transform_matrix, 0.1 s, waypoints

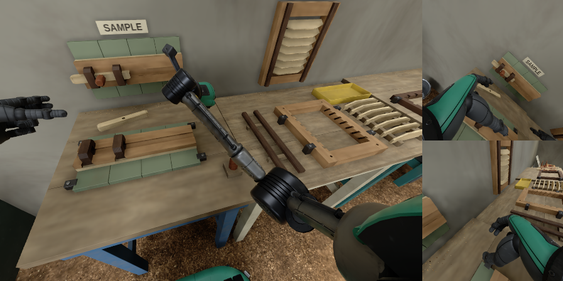R 640 -129 141, 63 15 -77, 24 -97 0, 48, tips 15 15 125, 24 78 125, 6 78 125, -10 40 66, -21 39 59. L 516 218 248, 52 -80 -31, -79 -59 19, 96, tips 15 12 123, 24 -105 124, 6 -106 125, -10 -40 66, -22 -39 60. Base. Head -17 40. Camera 129 -25 472, 66 -22 -72, -28 -96 3
right matrix: 0.744 0.236 0.625 0.640 0.181 -0.972 0.151 -0.129 0.643 0.001 -0.766 0.141; gripper: 0.048; thumb: 0.015 0.015 0.125; index: 0.024 0.078 0.125; middle: 0.006 0.078 0.125; ring: -0.010 0.040 0.066; little: -0.021 0.039 0.059
left matrix: 0.332 -0.788 0.518 0.516 -0.146 -0.585 -0.797 0.218 0.932 0.189 -0.309 0.248; gripper: 0.096; thumb: 0.015 0.012 0.123; index: 0.024 -0.105 0.124; middle: 0.006 -0.106 0.125; ring: -0.010 -0.040 0.066; little: -0.022 -0.039 0.060
base: 0.000 0.000 0.000
head: -0.289 0.703

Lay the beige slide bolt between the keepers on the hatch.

right matrix: 0.746 0.225 0.626 0.640 0.173 -0.974 0.143 -0.129 0.643 0.002 -0.766 0.141; thumb: 0.015 0.015 0.124; index: 0.024 0.079 0.125; middle: 0.006 0.079 0.125; ring: -0.010 0.039 0.065
left matrix: 0.331 -0.789 0.518 0.516 -0.145 -0.585 -0.798 0.219 0.933 0.189 -0.308 0.248; middle: 0.005 -0.106 0.125; ring: -0.010 -0.040 0.067; little: -0.021 -0.039 0.061
base: 0.017 -0.064 0.003
